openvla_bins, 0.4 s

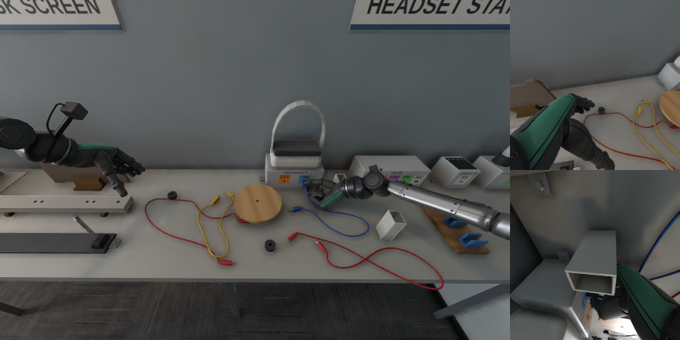R 182 47 668, -77 -37 53, -1 83 56, 0, tips 11 43 122, 15 63 127, 6 45 63, -10 43 56, -22 41 51. L -319 24 494, 49 73 48, 18 46 -87, 96, tips 15 12 123, 21 -106 124, 4 -106 125, -13 -107 122, -28 -104 102. Base. Head 0 35. Camera 522, 0 -75 -66

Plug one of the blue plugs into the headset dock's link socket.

128 132 125 128 128 128 0 127 124 132 127 132 133 128 128 128 128 128 128 128 128 128 128 128 128 128 128 128 255 128 128 128 128 128 128 128 128 128 128 128 128 128 128 128 128 128 128 128 128
